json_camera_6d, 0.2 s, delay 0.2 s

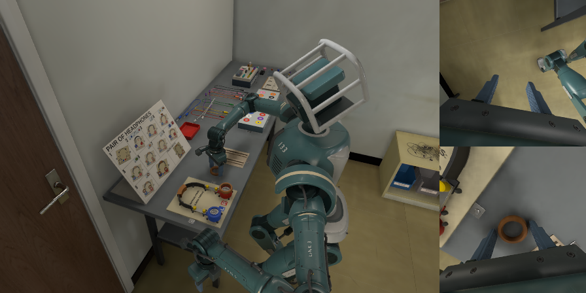R -18 111 1357, -1 79 62, -56 -51 65, 67. L -37 423 887, -1 78 62, 74 -41 53, 57. Base. Camera 950, 0 -78 -62
{"right": {"position": [-0.018, 0.111, 1.357], "rotation": [-0.828, 0.342, -0.444, -0.560, -0.515, 0.649], "gripper": 0.067}, "left": {"position": [-0.037, 0.423, 0.887], "rotation": [-0.674, -0.463, 0.576, 0.739, -0.415, 0.531], "gripper": 0.057}, "base": [0.000, 0.000, 0.000]}

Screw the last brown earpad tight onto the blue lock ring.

{"right": {"position": [-0.018, 0.108, 1.354], "rotation": [-0.816, 0.353, -0.459, -0.579, -0.507, 0.639], "gripper": 0.051}, "left": {"position": [-0.037, 0.423, 0.887], "rotation": [-0.674, -0.463, 0.576, 0.739, -0.415, 0.531], "gripper": 0.057}, "base": [0.000, 0.000, 0.000]}
